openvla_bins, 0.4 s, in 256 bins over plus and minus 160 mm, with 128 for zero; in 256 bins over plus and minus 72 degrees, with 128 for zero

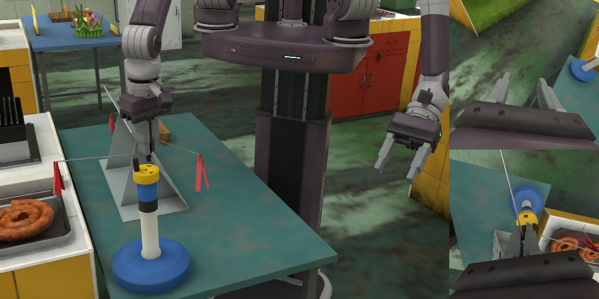R -163 -6 1066, -1 90 44, -69 31 -65, 11. L 343 44 1007, -49 83 -26, -77 -28 57, 56. Base. Camera 766, 1 -91 -42

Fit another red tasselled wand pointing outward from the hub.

130 136 123 128 127 128 1 128 128 128 128 128 128 151 128 128 128
